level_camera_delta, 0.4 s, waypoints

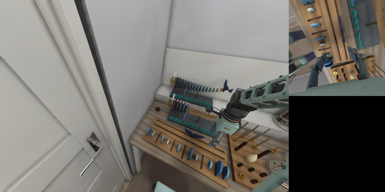R 378 537 281, 0 100 1, 50 -1 87, 84. Base. Camera 698, 0 64 77, 100 0 0

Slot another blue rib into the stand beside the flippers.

R525555388500503500500 B500500500
